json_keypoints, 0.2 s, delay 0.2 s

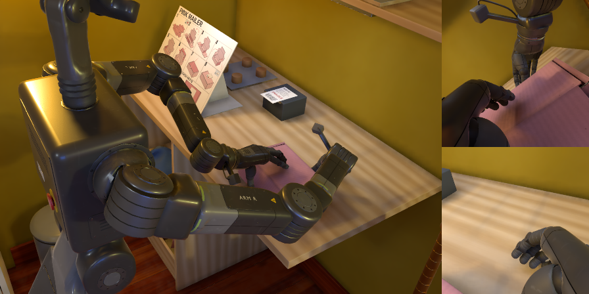R 663 0 945, -8 58 -81, 99 14 -1, 61, tips 15 8 124, 21 85 125, 4 85 125, -13 85 121, -27 87 109. L 483 17 966, 49 -5 -87, -87 8 -49, 96, tips 14 12 123, 21 -106 124, 5 -106 126, -13 -107 122, -28 -104 102. Base. Camera -185 -773 1797, 44 69 -58, 86 -51 4
{"right": {"points": [673.2, -69.4, 1042.0, 622.9, -5.6, 944.8, 703.3, 5.4, 944.3], "thumb": [15.5, 8.4, 124.4], "index": [20.7, 84.5, 125.1], "middle": [4.1, 84.6, 125.0], "ring": [-12.8, 84.9, 121.4], "little": [-27.3, 86.7, 109.0]}, "left": {"points": [423.8, 23.1, 1070.0, 432.2, 21.7, 937.0, 532.8, 12.3, 994.1], "thumb": [14.0, 11.8, 122.9], "index": [20.8, -105.8, 124.2], "middle": [4.5, -106.5, 125.7], "ring": [-12.9, -107.3, 121.9], "little": [-27.8, -104.1, 102.3]}, "base": [0.0, 0.0, 0.000]}

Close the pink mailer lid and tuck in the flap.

{"right": {"points": [673.3, -69.2, 1041.4, 622.5, -5.5, 944.1, 704.3, 5.6, 943.6], "thumb": [16.2, 6.6, 124.4], "index": [20.7, 84.7, 125.1], "middle": [4.3, 84.8, 124.7], "ring": [-12.8, 85.1, 121.4], "little": [-27.6, 86.6, 108.7]}, "left": {"points": [416.4, 25.7, 1061.1, 430.3, 24.0, 928.5, 528.3, 13.7, 989.7], "thumb": [16.9, 11.1, 122.8], "index": [21.2, -105.8, 124.3], "ring": [-12.7, -106.4, 121.5], "little": [-27.7, -104.3, 102.6]}, "base": [0.1, 0.1, 0.000]}
